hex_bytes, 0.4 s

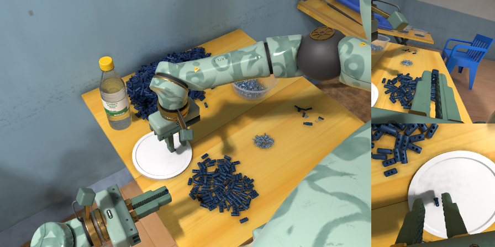R -33 681 516, 1 100 0, -84 1 -55, 24. L -53 602 327, 88 0 47, 47 0 -88, 8. Camera 728, -1 76 65, 100 2 0

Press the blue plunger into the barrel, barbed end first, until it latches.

8028098257F48017ECC728008007FF800800800FFF
